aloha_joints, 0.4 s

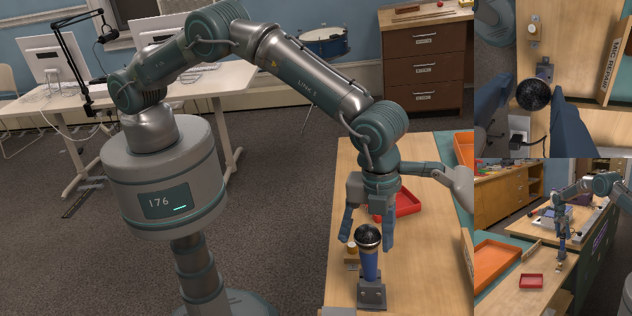R joints -39 61 60 0 59 72, 590 451 159, -1 0 -100, 55 84 0, 66. Torso joints 302. Camera 1228 185 751, -88 3 -47, 14 97 -19
[-0.675, 1.068, 1.043, 0.008, 1.034, 1.250, 0.73, 0.302]

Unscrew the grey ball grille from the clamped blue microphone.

[-0.650, 1.050, 1.080, 0.001, 1.009, 1.938, 0.28, 0.302]
